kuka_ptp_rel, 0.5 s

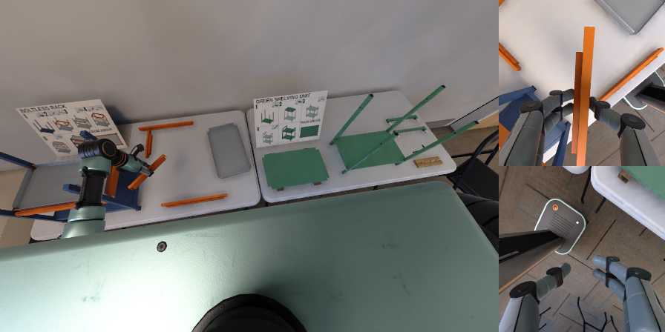R joints -55 10 134 10 -80 60, 124 -243 209, -3 7 -100, 59 -80 -7, 31, tips 0 -25 145, 12 23 146, -12 23 146. L joints 5 32 91 38 -88 46, 468 395 242, 12 -11 -99, -70 -71 0, 15, tips 0 15 145, 12 -17 147, -12 -17 146. Torso joints 931. Base. Camera 111 -8 929, 41 -6 -91, -15 -99 0

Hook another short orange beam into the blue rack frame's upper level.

R: PTP_REL {A1 0.00, A2 0.06, A3 0.00, A4 0.05, A5 0.01, A6 0.04}
R: GRIP(31.4)
L: PTP_REL {A1 4.17, A2 17.66, A3 5.11, A4 13.57, A5 -5.22, A6 30.34}
L: GRIP(0.5)
